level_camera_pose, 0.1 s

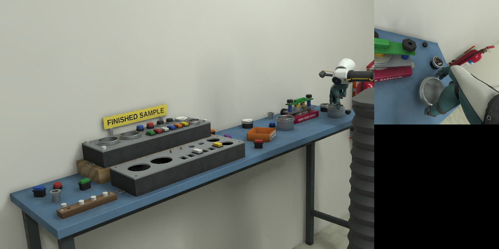R 713 473 2111, 0 100 0, 8 0 100, 85, tips 15 -3 124, 24 97 125, 7 97 125, -10 40 66, -21 39 60. Base. Camera 535, -1 24 97, 100 6 0
R678618778500600500508500600085t500500500i500500500m500500500r500500500l500500500 B500500500

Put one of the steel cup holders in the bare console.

R678618778500600500508500600083t500503500i500497500m500497500l500500499
